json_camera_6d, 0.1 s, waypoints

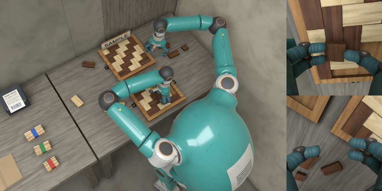R 72 -239 1651, -5 47 88, -93 -33 12, 44, tips 0 -31 130, 12 30 131, -12 30 131. L 95 9 1556, -6 48 88, -44 -80 41, 28, tips 0 24 130, 12 -21 131, -12 -21 131. Base. Camera 1423, 5 -47 -88
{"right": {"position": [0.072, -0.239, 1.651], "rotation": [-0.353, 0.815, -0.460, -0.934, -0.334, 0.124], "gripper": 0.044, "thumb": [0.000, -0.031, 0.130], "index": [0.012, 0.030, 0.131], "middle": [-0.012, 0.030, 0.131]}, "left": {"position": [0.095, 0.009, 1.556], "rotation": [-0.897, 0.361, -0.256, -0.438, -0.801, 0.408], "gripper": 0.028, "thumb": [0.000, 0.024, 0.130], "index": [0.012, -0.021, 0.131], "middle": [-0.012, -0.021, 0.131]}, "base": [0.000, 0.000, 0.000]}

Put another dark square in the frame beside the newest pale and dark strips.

{"right": {"position": [0.063, -0.281, 1.660], "rotation": [-0.513, 0.747, -0.423, -0.857, -0.476, 0.198], "gripper": 0.044, "thumb": [0.000, -0.031, 0.130], "index": [0.012, 0.030, 0.131], "middle": [-0.012, 0.030, 0.131]}, "left": {"position": [0.150, -0.023, 1.581], "rotation": [-0.878, 0.396, -0.269, -0.475, -0.786, 0.395], "gripper": 0.014, "thumb": [0.000, 0.017, 0.127], "index": [0.012, -0.017, 0.129], "middle": [-0.012, -0.017, 0.129]}, "base": [0.000, 0.000, 0.001]}
